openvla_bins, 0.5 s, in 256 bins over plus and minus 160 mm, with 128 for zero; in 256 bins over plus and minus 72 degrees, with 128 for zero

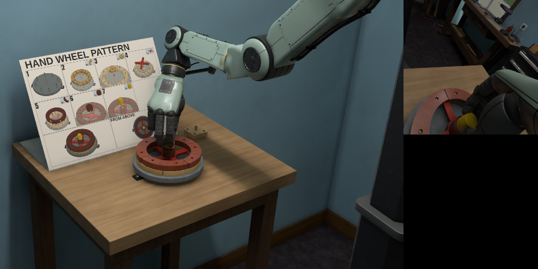R -87 10 1654, -6 89 45, -29 42 -86, 18, tips 19 36 148, 31 73 149, 8 72 149, -14 48 76. Base. Camera 854, 6 -89 -45

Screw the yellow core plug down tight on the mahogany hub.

128 129 128 123 203 166 7 129 129 128 128 127 128 128 128 128 128 129 124 128 128 128
